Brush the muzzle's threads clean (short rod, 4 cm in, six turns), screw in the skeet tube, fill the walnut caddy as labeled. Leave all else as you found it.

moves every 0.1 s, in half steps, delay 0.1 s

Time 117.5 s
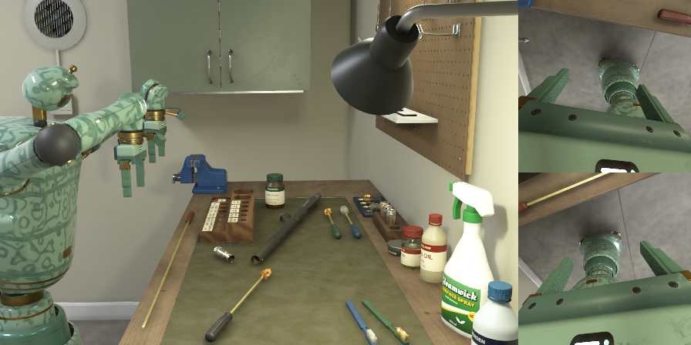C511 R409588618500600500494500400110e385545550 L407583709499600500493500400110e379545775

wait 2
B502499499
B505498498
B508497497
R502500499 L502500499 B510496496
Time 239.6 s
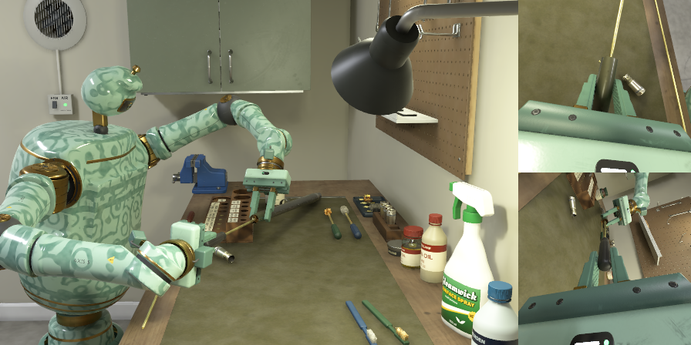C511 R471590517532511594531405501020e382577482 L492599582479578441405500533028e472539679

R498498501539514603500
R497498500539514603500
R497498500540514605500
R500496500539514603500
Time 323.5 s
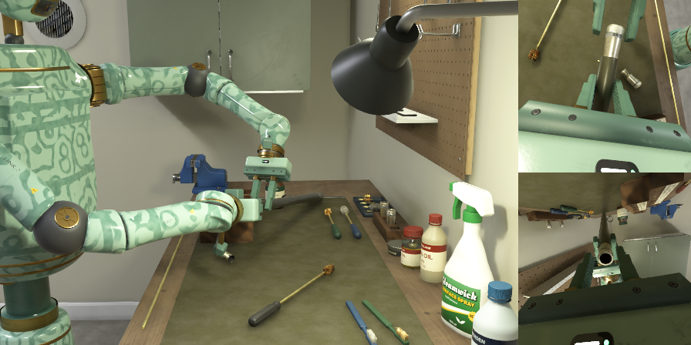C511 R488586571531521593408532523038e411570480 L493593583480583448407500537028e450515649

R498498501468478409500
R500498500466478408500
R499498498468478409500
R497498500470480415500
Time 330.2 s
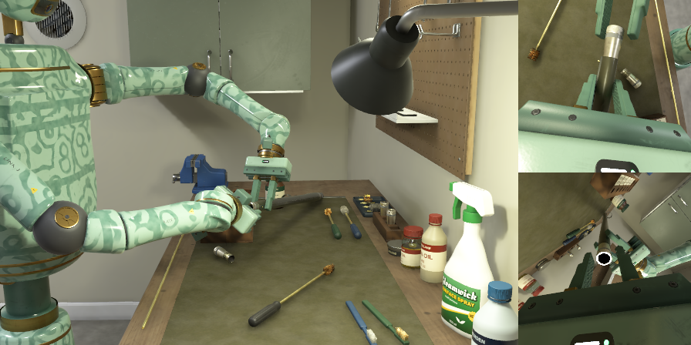C511 R488586571531521593411472536038e410570479 L493593583480583448407500537028e450515649

R497498500462474399500
R499498498462474399500
R500498500464476397500
R497500500464476397500
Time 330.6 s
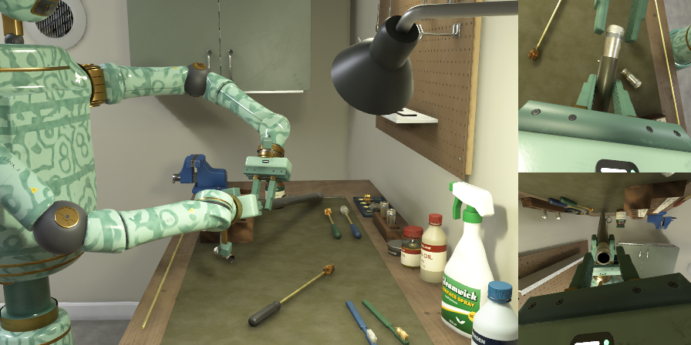C511 R488586571531521593411541520038e411570479 L493593583480583448407500537028e450515649

R497498500463474396500
R497498500466476403500
R498498501479486441500
R498500501492494479500
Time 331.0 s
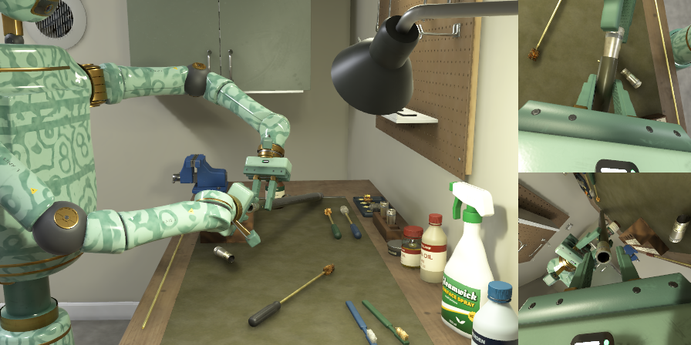C511 R488586571531521593460591493038e410571479 L493593583480583448407500537028e450515649

hold
R499498498500500500462
hold
hold
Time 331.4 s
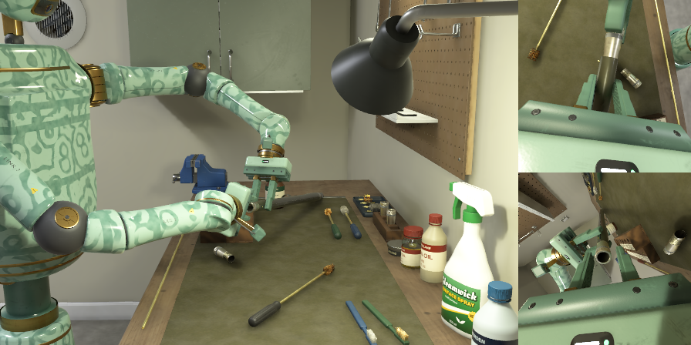C511 R488586571531521593464593491024e411570480 L493593583480583449407500537028e450515649

R498500501
R498500501503502508500
R498500501515510544500e496504505
R498500501528520581500
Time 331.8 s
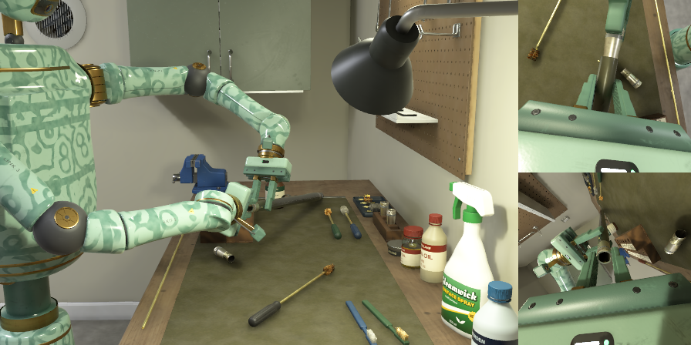C511 R488586571531521593458590494024e410571480 L493593583480583449407500537028e450515649

R498500501534524597500
R497500500535524601500
R497500500536524603500
R497500500536524603500
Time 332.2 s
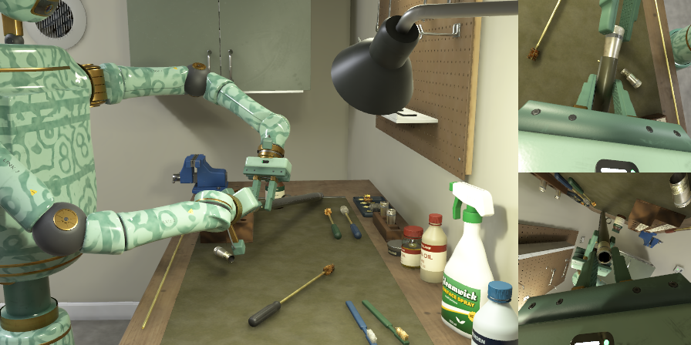C511 R488586571531521593407528525024e410571480 L493593583480583449407500537028e450515649

R497500500536524603500
R497500500536524603500
R497500500536524603500 L500492500499504498500
R497500500536524603500
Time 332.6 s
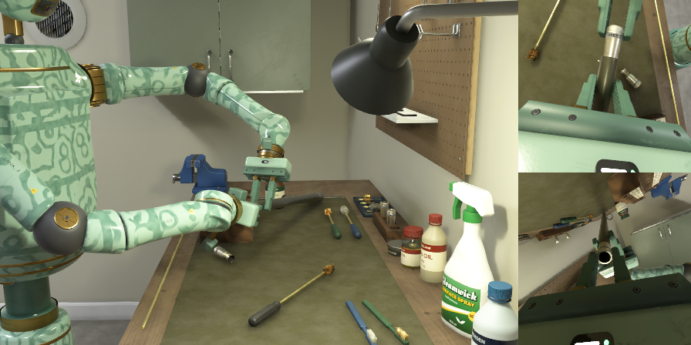C511 R488586571531521593422450537024e411570480 L493593583480583449407500537028e450515649

R497500500536524603500
R497500500536524603500
R497500500535524604500e498502501
R496500501535524604500
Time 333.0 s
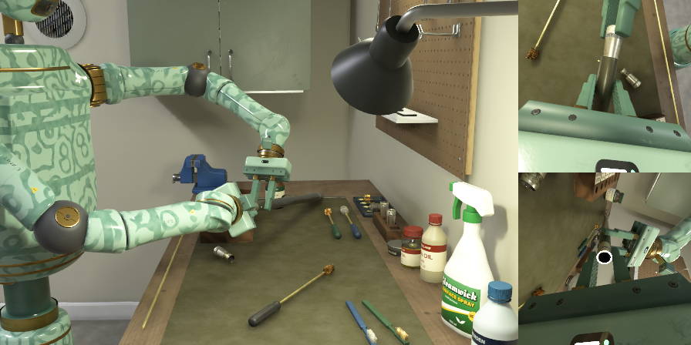C511 R488586571531520593487404525024e411570480 L493593583480583449407500537028e450515649

R496500501536524605500
R496498501536524603500
R497498500533524602500
R497498500535524604500
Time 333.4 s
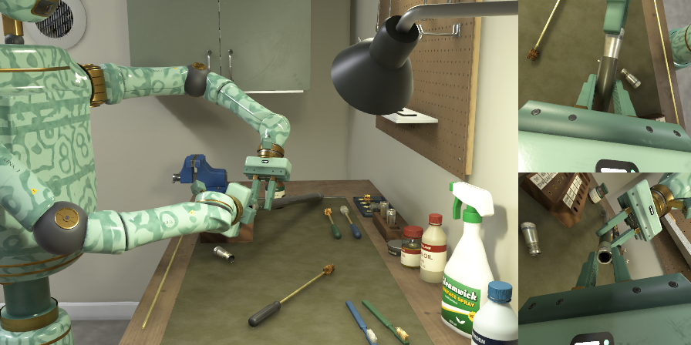C511 R488586571531520593554416500024e411570479 L493593583479583449407500537028e450515649

R496498501535522601500
R496498501536522603500
R496498501536522603500
R497498500536524603500
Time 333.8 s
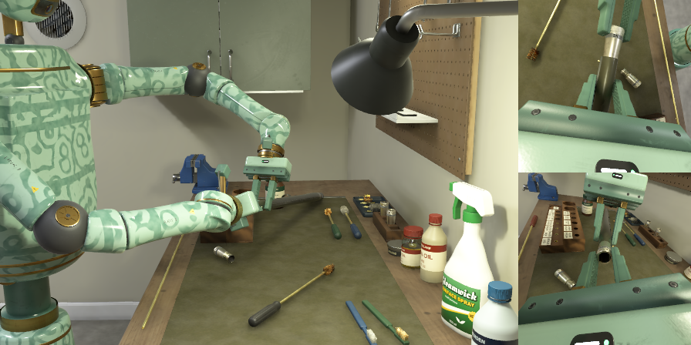C511 R488586571531521593594481473024e411569479 L493593583480583449407500537028e450515649

R497498500536524603500
R497498500536524603500
R497498500536524603500
R499498498534524597514
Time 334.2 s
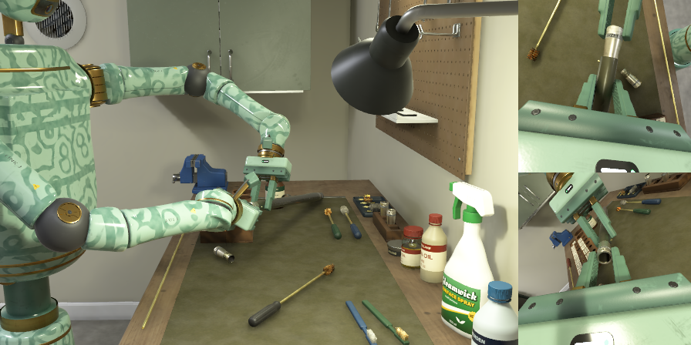C511 R488586572530521593566566464023e412568478 L493593583480583449407500537028e450515649

R499498498522516561500
hold
hold
hold
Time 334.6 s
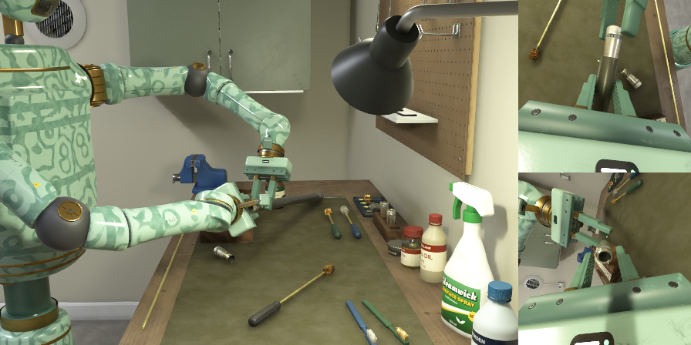C511 R488586571531521593543584467037e412568477 L493593583480583448407500537028e450515649

hold
R497500500483490458500
R497500500470480415500
R497498500463476400500
R498498501462476399500
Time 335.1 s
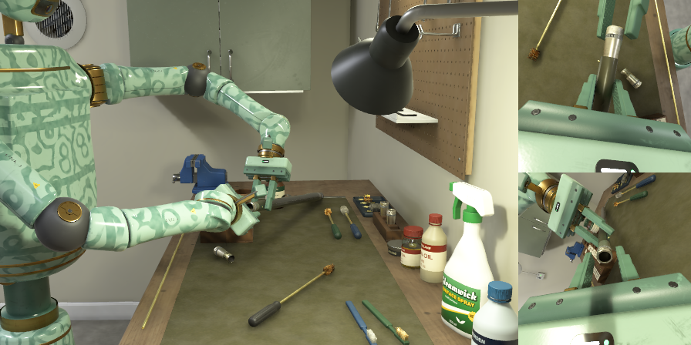C511 R488586571531521593575554463037e412568477 L493593583480583448407500537028e450515649

R500498500464476397500
R497498500465474399500
R497500500462476399500e493508508
R499500498464476397500
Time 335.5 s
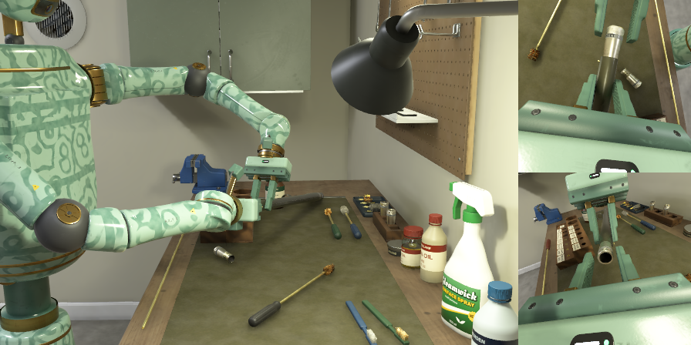C511 R488586571531521593592467477037e411569479 L493593583480583448407500537028e450515649

R498498501464474397500
R498498501464476397500
R499498498464476397500
R499500498464476397500
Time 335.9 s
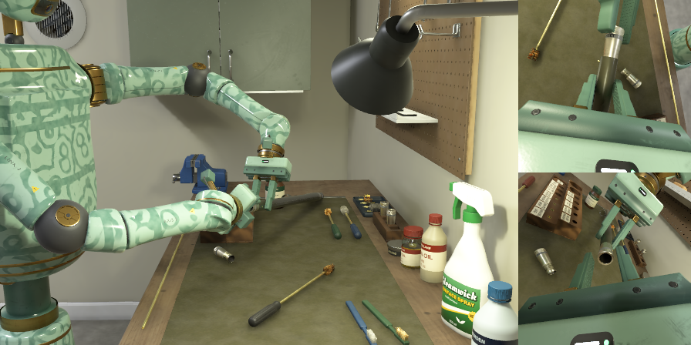C511 R488586572531521593542409507037e411570479 L493593583480583448407500537028e450515649

R497498500464476397500
R497498500464476397500
R499500498463476400500
R498500501464476397500
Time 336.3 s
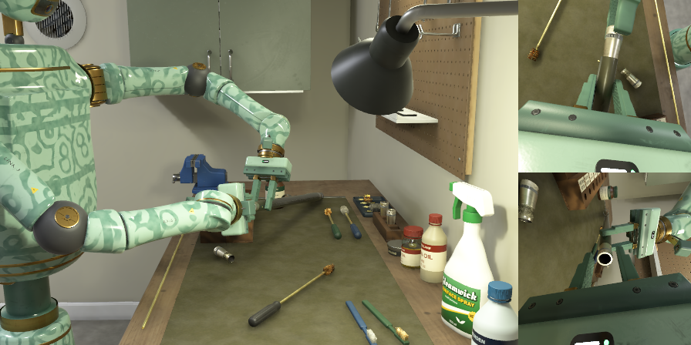C511 R488586571531521593466412532037e411570479 L493593583480583448407500537028e450515649

R498498501464476397500
R497498500464476397500
R499498498464476397500
R499498498463474396500
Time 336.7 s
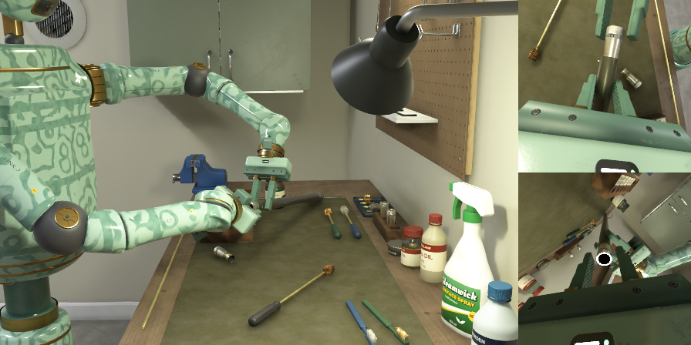C511 R488586572531521593411471536037e410571480 L493593583480583448407500537028e450515649

R497498500463474396500
R497498500464476397500
R497500500464476397500
R499498498463476396500
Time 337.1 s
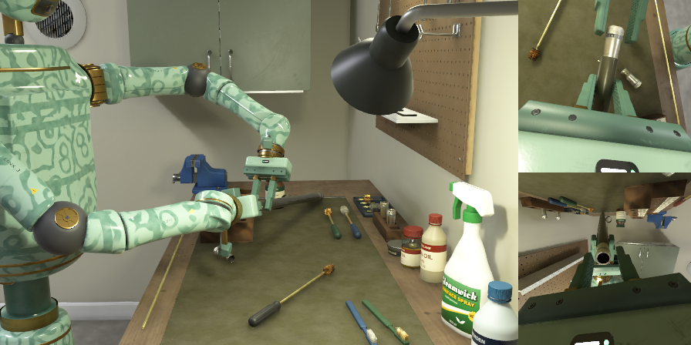C511 R488586572531521593411541520037e410571480 L493593583480583448407500537028e450515649

R500498500462476399500
R500498500465476406500
R497498500478484439500
hold
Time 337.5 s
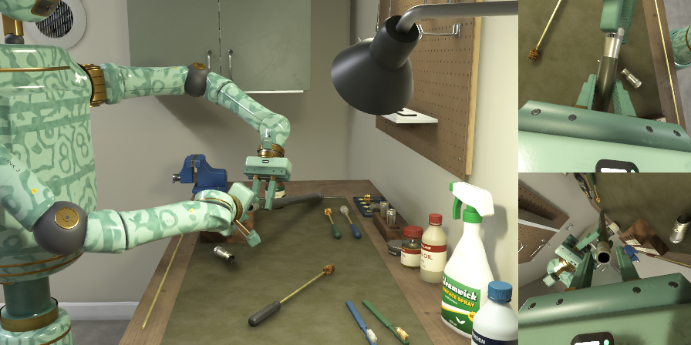C511 R488586572531521593462592491037e411570480 L493593583480583448407500537028e450515649

R497500500499500496500
R498500501500500500463
hold
hold
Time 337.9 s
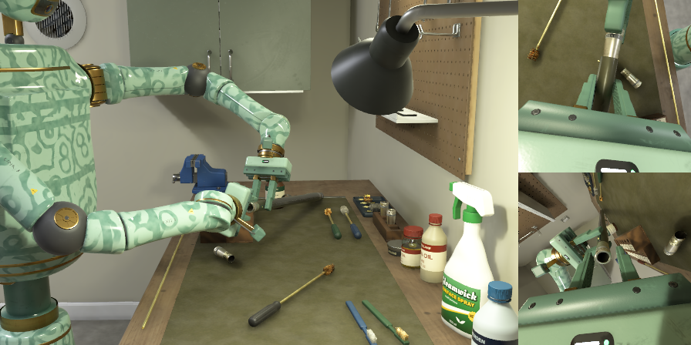C511 R488586572531521593464593490024e411570480 L493593583480583449407500537028e450515649

hold
R497500500503502508500
R497500500515510544500
R497500500528518581500e498502504
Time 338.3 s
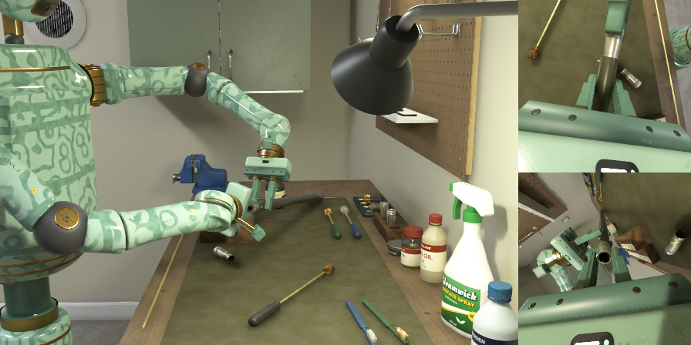C511 R488586572531521593458590494024e410571480 L493593583480583449407500537028e450515649

R497500500534522597500
R497500500535524601500
R497500500535524604500
R497500500536524603500
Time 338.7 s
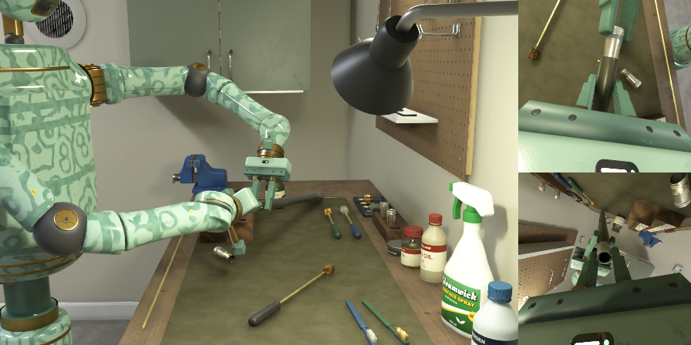C511 R488586572531521593407529524024e410571480 L493593583480583449407500537028e450515649

R497500500537524604500
R497500500536524603500
R497500500535524604500
R497500500535524604500
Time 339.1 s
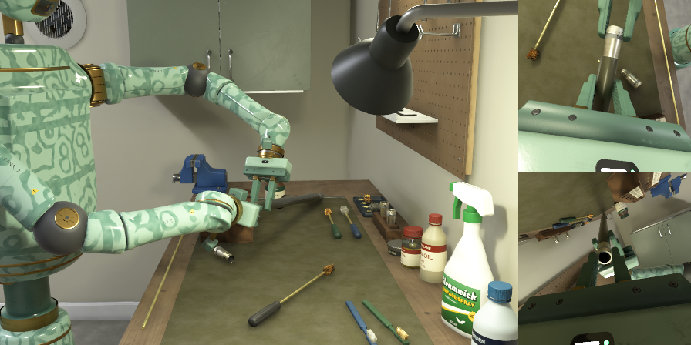C511 R488586572531521593417459537023e411570480 L493593583480583449407500537028e450515649

R497500500536524603500
R497500500536526603500
R497500500533524602500e497502500
R496500501535524604500
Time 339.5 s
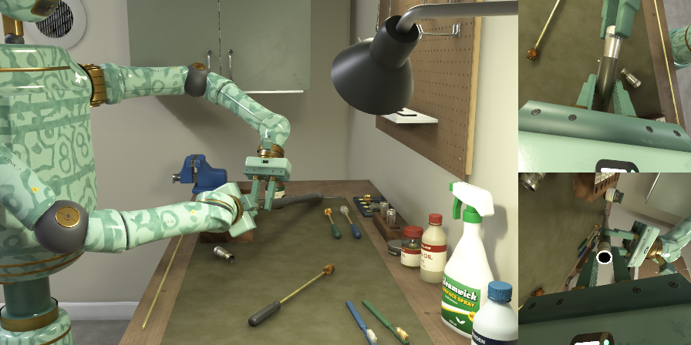C511 R488586572531520593478406528023e411570480 L493593583479583449407500537028e450515649

R496500501536524603500
R497498500535524604500
R497498500535524604500
R496498501535524601500
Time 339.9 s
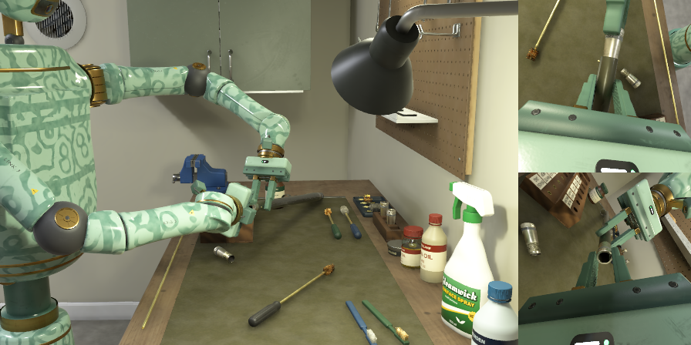C511 R488586572531520593562422496024e411570480 L493593583480583449407500537028e450515649

R496500501536522603500
R496498501536522603500
R497498500536522603500
R497498500536522603500
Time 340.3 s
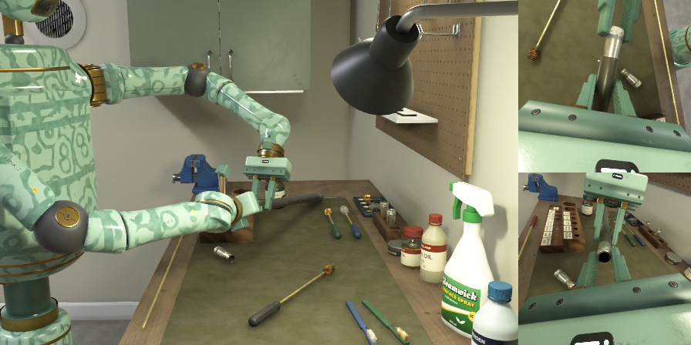C511 R488586572531521593594480473023e411570479 L493593583480583449407500537028e450515649

R497498500536524603500
R497498500536524603500
R497498500536524603500
R497498500534524597514
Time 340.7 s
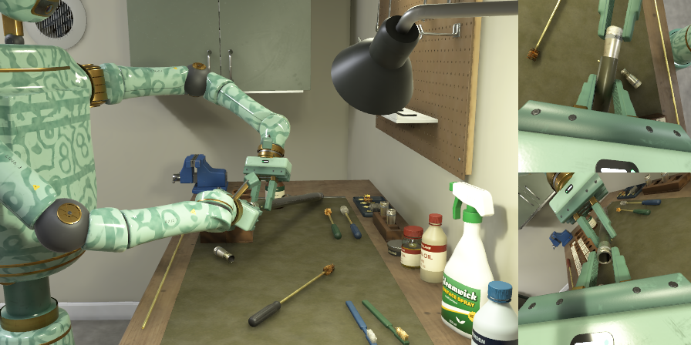C511 R488586572531521593566566464023e412568478 L493593583480583448407500537028e450515649

R499498498521514562500
R499498498
hold
hold
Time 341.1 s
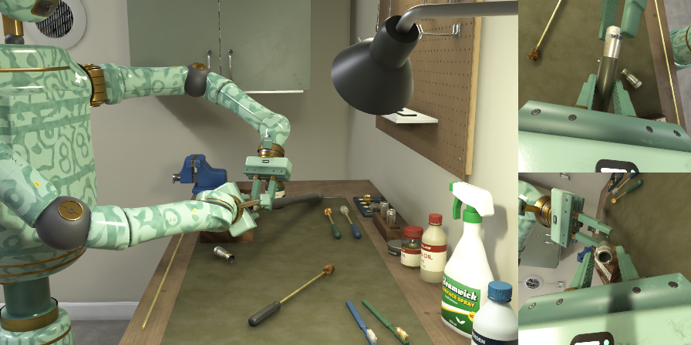C511 R488586572530521593543584467037e413568477 L493593583480583448407500537028e450515649

hold
R499498498485492456500
R499498498470480415500e493508508
R497498500462476399500
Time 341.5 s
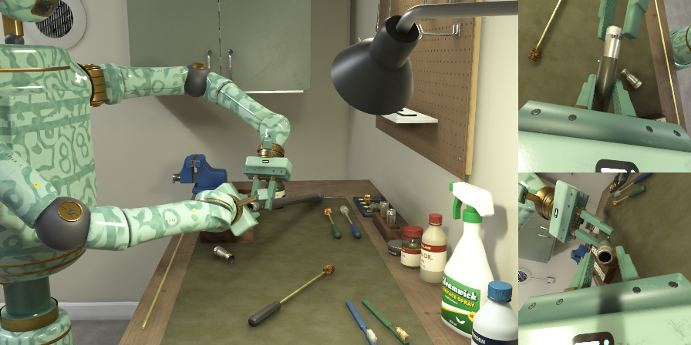C511 R488586572531521593569562463037e412569478 L493593583480583448407500537028e450515649

R498500501465476399500
R498500501464476397500
R497498500464476397500
R497498500463474396500
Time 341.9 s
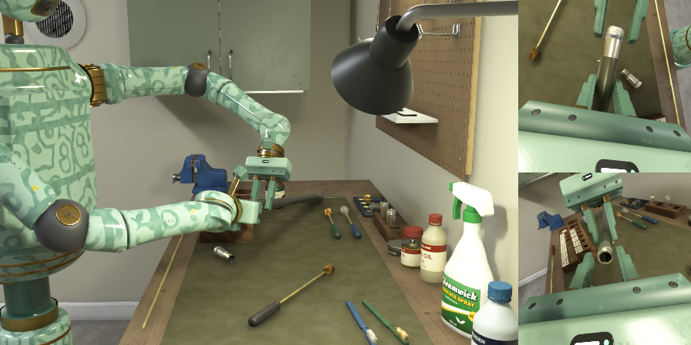C511 R488586572531521593595487471037e411570479 L493593583480583448407500537028e450515649

R499498498463476396500
R500498500464476397500
R497498500464476397500
R498498501464476397500
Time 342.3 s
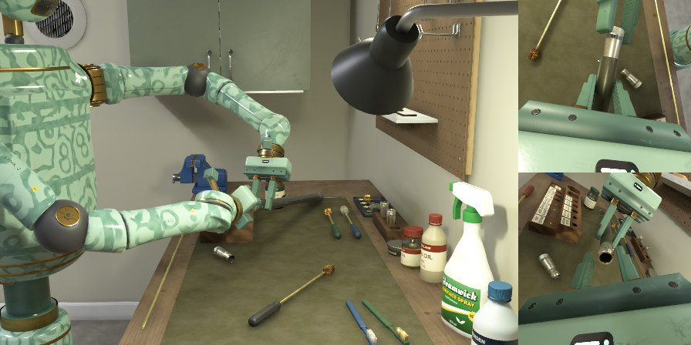C511 R488586572531521593559419499037e411570479 L493593583480583448407500537028e450515649

R499500498464476397500
R499500498464476397500
R497500500462476399500
R498498501462476399500
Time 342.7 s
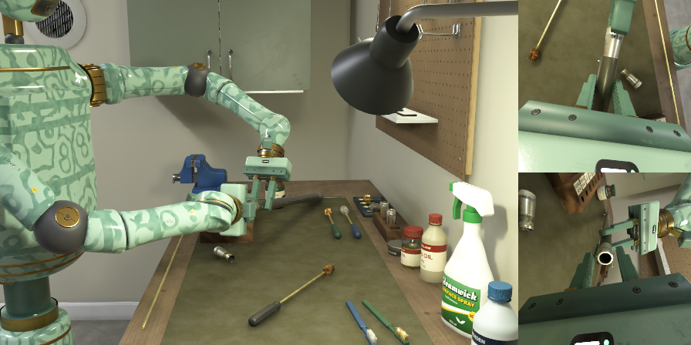C511 R488586572531521593484405527037e411570479 L493593583480583448407500537028e450515649

R497498500464476397500
R497498500464474397500
R499500498464476397500
R500498500463476396500
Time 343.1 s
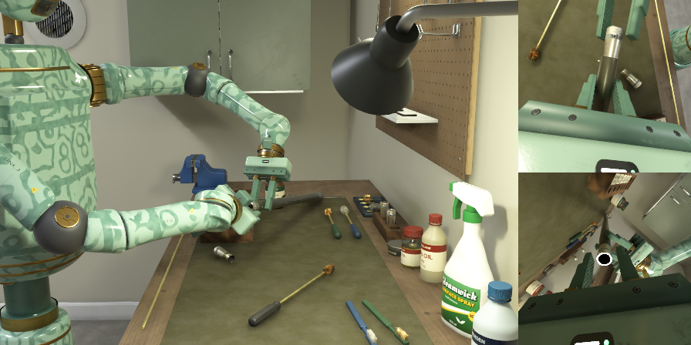C511 R488586572531521593415462537037e411570480 L493593583480583448407500537028e450515649

R497498500465476399500
R497498500464474397500
R497500500462474399500
R500498500463476396500
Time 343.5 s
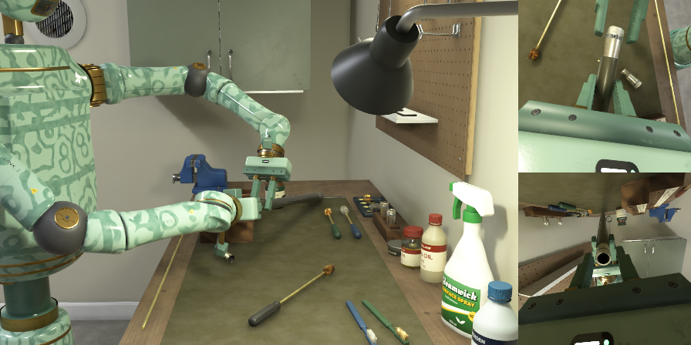C511 R488586572531521593408532523037e411570480 L493593583480583448407500537028e450515649

R500498500464476397500
R497498500464476397500
R497498500466476403500
R499500498479486441500
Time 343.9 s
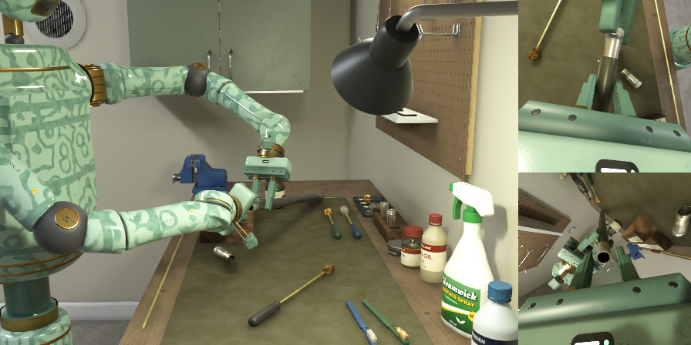C511 R488586572531521593456589495037e410571480 L493593583480583448407500537028e450515649

hold
R497498500498498497500
R497498500500500500463
R498498501500500500500
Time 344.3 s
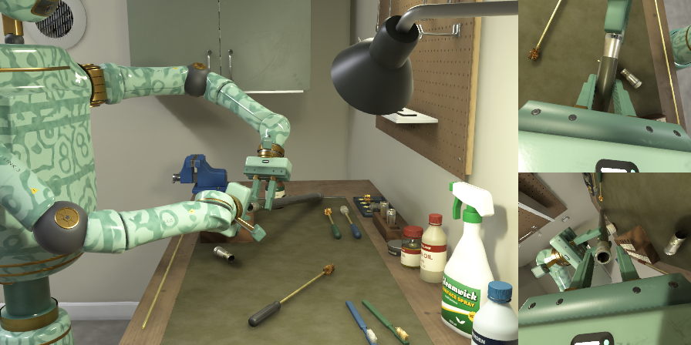C511 R488586572531521593464593491024e410571480 L493593583480583449407500537028e450515649

hold
R498500501
R498500501503502508500
R498500501515510544500e498504504
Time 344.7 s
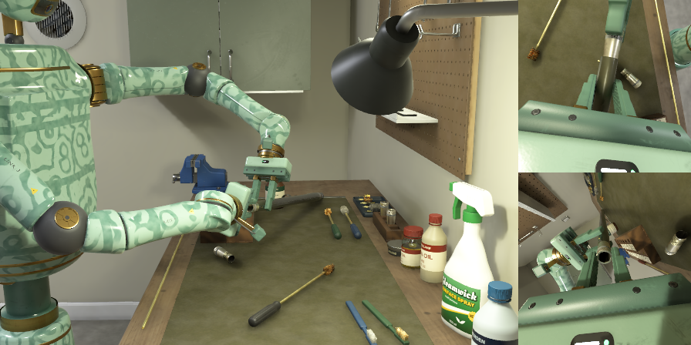C511 R488586572531521593462592492024e410571480 L493593583480583449407500537028e450515649

R498500501528518581500
R498500501534524599500
R498500501535524601500
R497502500535524601500
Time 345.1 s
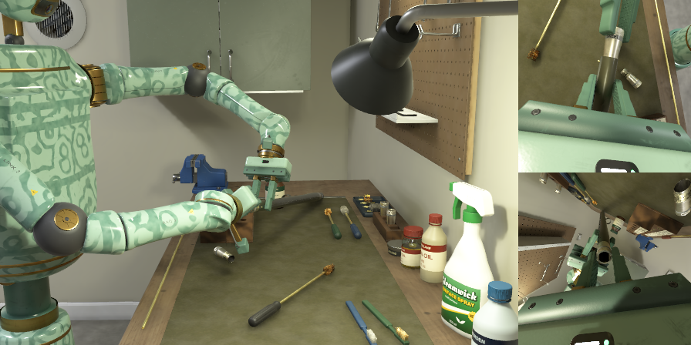C511 R488586572531520593410538522024e410571480 L493593583480583449407500537028e450515649

R497502500536524605500
R497502500536524603500
R497500500536524603500
R497500500536524603500
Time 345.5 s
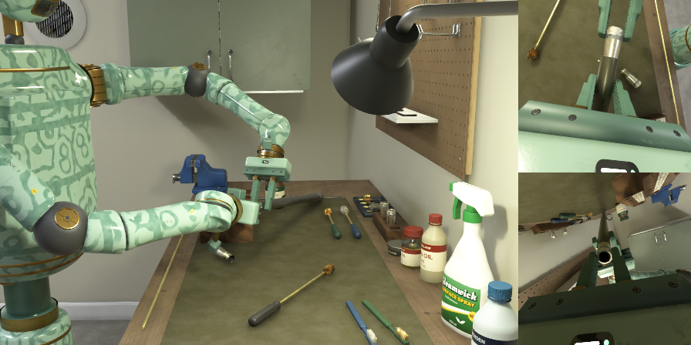C511 R488586572531521593412468536023e411571480 L493593583480583449407500537028e450515649

R497500500536524603500e500500503
R497502500536524603500
R496500501535524604500
R496500501535524604500
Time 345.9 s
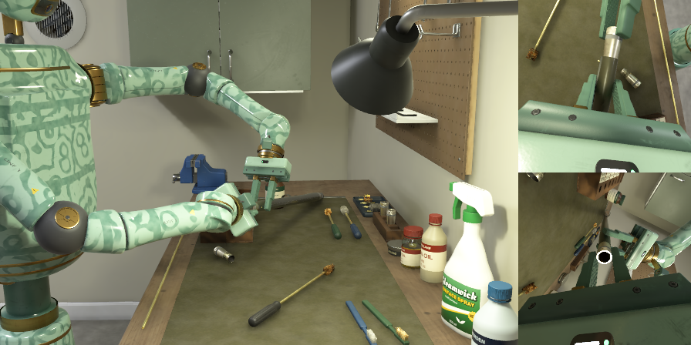C511 R488586572531520593479406528023e411570480 L493593583479583449407500537028e450515649

R497500500535524604500
R496500501536524603500
R496500501535524604500
R496500501533524602500e502498499
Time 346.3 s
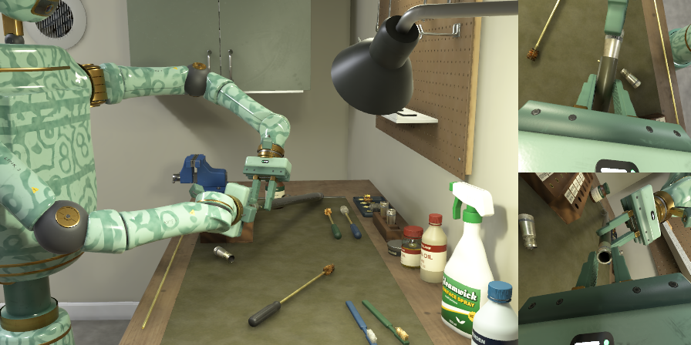C511 R488586572531520593554416500023e411570480 L493593583479583449407500537028e450515649

R496498501533522602500
R496498501536522603500
R496498501537522604500
R496498501536524603500
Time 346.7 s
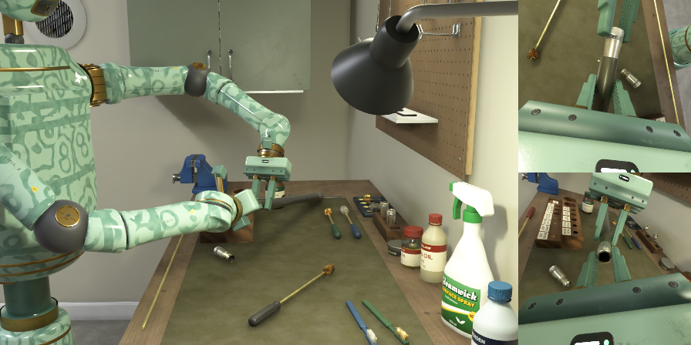C511 R488586572531521593594481473023e411570479 L493593583480583449407500537028e450515649

R497498500536524603500
R497498500536522603500
R497498500536524603500
R497498500535524601500
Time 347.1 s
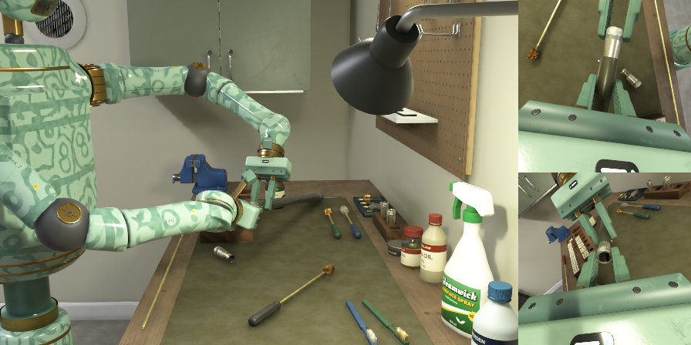C511 R488586572531521593579549463023e412569478 L493593583480583449407500537028e450515649

R497498500533524595514
R497498500521516559500
R499498498508506521500
hold
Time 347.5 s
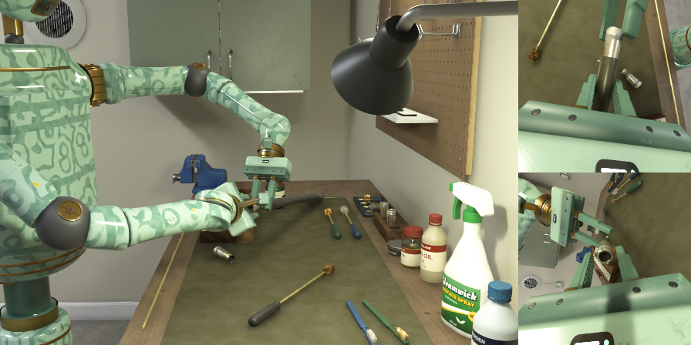C511 R488586572531521593543584467037e412568478 L493593583480583448407500537028e450515649

hold
hold
R498498501483490458500
R498498501470480415500
R497498500465476399500e494510509
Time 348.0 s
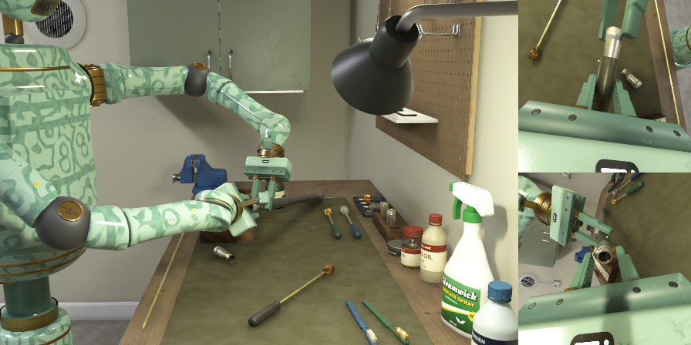C511 R488586572531521593562570463037e412568478 L493593583480583448407500537028e450515649

R499500498464474397500
R497500500463474396500
R498498501464476397500
R497498500464476397500
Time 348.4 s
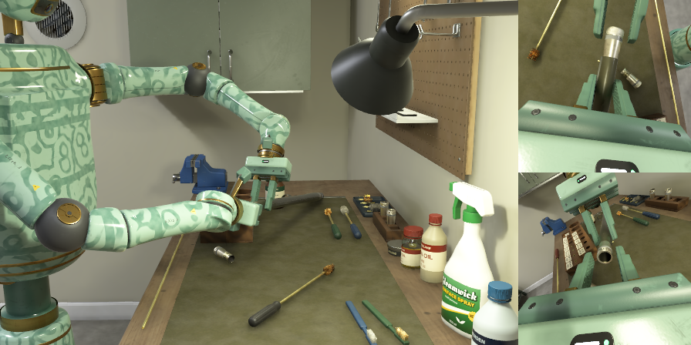C511 R488586572531521593595486472037e411569479 L493593583480583448407500537028e450515649

R497498500463476400500
R499498498462476399500
R500498500464476397500
R500498500464476397500
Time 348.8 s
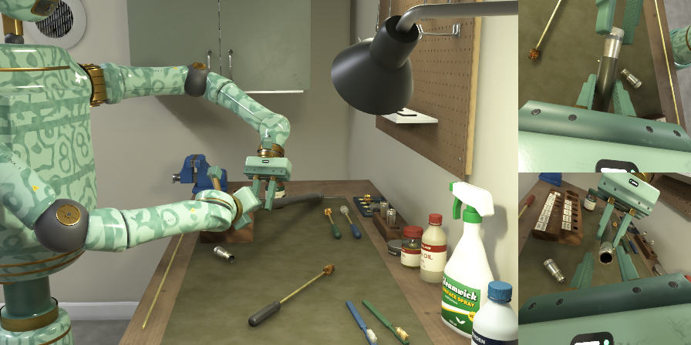C511 R488586572531522593566425496037e411569479 L493593583480583448407500537028e450515649

R497500500464476397500
R497500500464476397500
R499500498464476397500
R499498498464476397500
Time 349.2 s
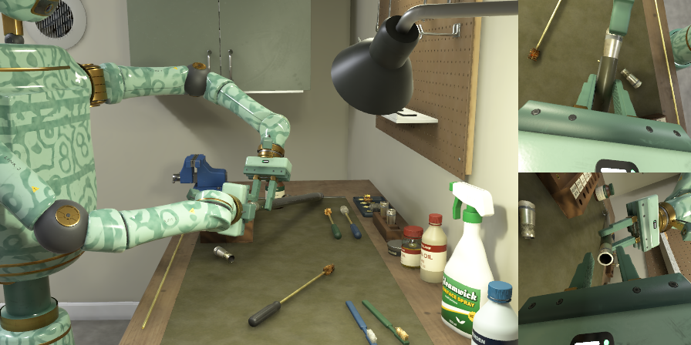C511 R488586572531521593484405527037e411570480 L493593583480583448407500537028e450515649

R497498500465476399500
R497498500464474397500
R498500501462474399500
R498498501463476396500
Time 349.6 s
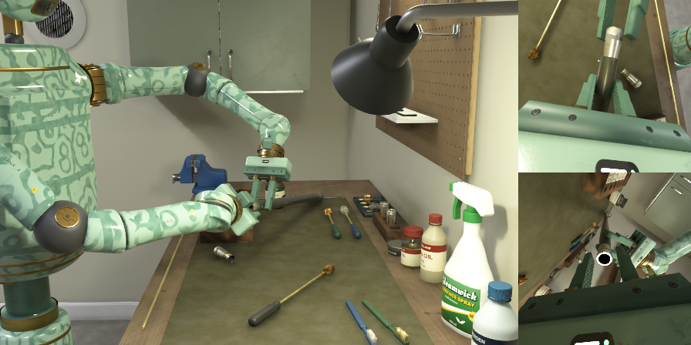C511 R488586572530521593420453537037e411570480 L493593583480583448407500537028e450515649

R497498500464476397500
R499500498465476399500
R499498498463474396500
R497498500462476399500
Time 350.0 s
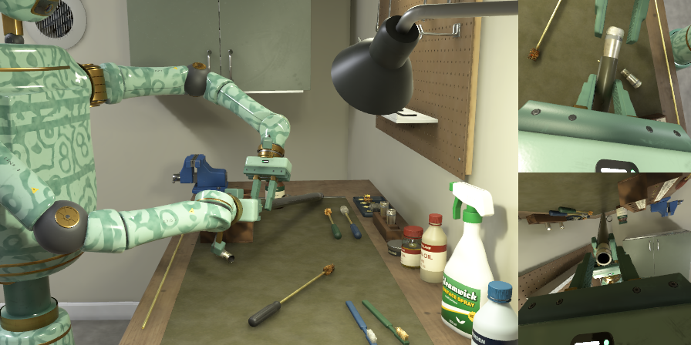C511 R488586572531521593406522526037e411570480 L493593583480583448407500537028e450515649

R497498500464476397500
R497500500465476399500
R500498500466476403500
R500498500478484439500
